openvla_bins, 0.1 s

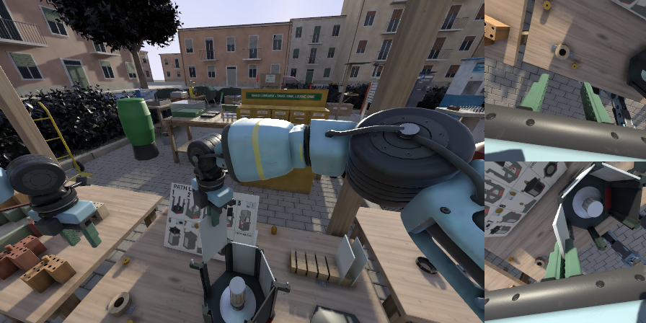R -80 164 453, -2 90 44, 74 31 -60, 3. L -415 209 425, 0 88 47, 100 3 -7, 50. Base. Camera 1433, 0 -88 -47

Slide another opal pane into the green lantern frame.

127 130 128 130 129 127 0 128 128 128 128 128 128 117 128 128 128
